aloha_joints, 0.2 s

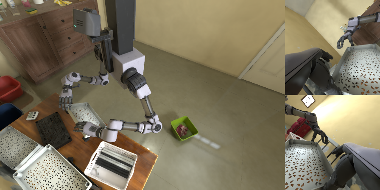R joints -1 7 133 68 -77 -47, 432 -83 567, 34 55 -76, 25 73 63, 96, tips 13 -15 122, 26 106 124, 5 106 125, -16 106 122, -39 101 104. L joints -11 35 137 77 -49 -40, 416 160 567, 41 -50 -77, -35 69 -63, 96, tips 13 16 122, 26 -105 124, 5 -106 125, -16 -106 122, -40 -102 103. Torso joints 25. Base. Camera 411 672 1426, -45 -46 -76, -78 63 8
[-0.194, 0.613, 2.397, 1.343, -0.859, -0.702, 1.00, 0.013, 0.016, 0.122, 0.026, -0.105, 0.124, 0.005, -0.106, 0.125, -0.016, -0.106, 0.122, -0.040, -0.102, 0.103, -0.009, 0.129, 2.324, 1.182, -1.336, -0.814, 1.00, 0.013, -0.015, 0.122, 0.026, 0.106, 0.124, 0.005, 0.106, 0.125, -0.016, 0.106, 0.122, -0.039, 0.101, 0.104, 0.025, 0.000, 0.000, 0.000]

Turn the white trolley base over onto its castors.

[-0.121, 0.603, 2.340, 1.373, -0.956, -0.559, 0.95, 0.024, -0.012, 0.128, 0.026, -0.105, 0.124, 0.005, -0.106, 0.125, -0.016, -0.106, 0.122, -0.040, -0.102, 0.103, 0.063, 0.040, 2.265, 1.113, -1.466, -0.676, 0.95, 0.024, 0.012, 0.127, 0.026, 0.105, 0.125, 0.005, 0.106, 0.125, -0.016, 0.106, 0.122, -0.040, 0.102, 0.103, 0.025, 0.000, 0.000, 0.000]
